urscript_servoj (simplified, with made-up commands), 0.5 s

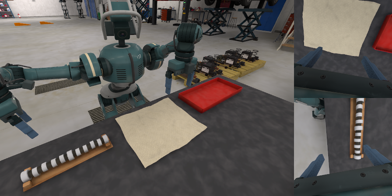R joints 53 99 -29 98 -69 109 -95, 316 -500 172, 5 19 -98, 97 22 9, 110. L joints 125 14 -102 72 -57 98 -123, 478 50 238, 0 0 -100, 0 100 0, 110. Torso joints 245. Base. Camera 818 -335 525, -69 45 -57, 54 84 1
right: servoj([0.9207, 1.7273, -0.5100, 1.7051, -1.2096, 1.9008, -1.6659])
right: rq_move(0)
left: servoj([2.1819, 0.2529, -1.7732, 1.2623, -0.9977, 1.7165, -2.1507])
left: rq_move(0)
set_torso([0.245])
set_base([0.000, 0.000, 0.0000])

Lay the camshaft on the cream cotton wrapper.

right: servoj([1.2315, 1.5225, -0.8275, 1.7512, -1.3515, 1.9292, -1.3577])
left: servoj([2.1812, 0.2533, -1.7716, 1.2630, -0.9989, 1.7175, -2.1495])
